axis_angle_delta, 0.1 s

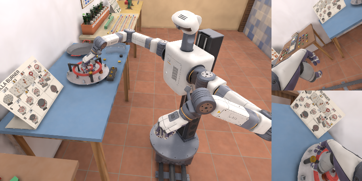R 601 -370 132, 0 1 -100, 99 -16 0, 36, tips 15 21 125, 24 72 125, 6 72 125, -10 41 65, -21 39 59. L 420 410 223, 0 -1 -100, -94 34 0, 25, tips 15 -27 124, 24 -67 126, 7 -67 126, -10 -40 66, -21 -40 60. Base. Camera 709 778 819, -30 -72 -63, -92 39 -1

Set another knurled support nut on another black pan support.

right position: 0.0 0.0 2.1; rotation: -0.57 0.44 0.69 0.1; thumb: 0.0 -0.1 0.0; index: 0.0 0.0 0.1; middle: 0.0 0.0 0.0; ring: 0.0 -0.1 0.1; little: 0.0 0.0 0.0
left position: 0.0 0.0 0.0; gripper: 2.5; thumb: 0.0 0.0 0.0; middle: 0.0 0.0 0.0; ring: 0.0 0.0 0.0; little: 0.0 0.0 -0.1
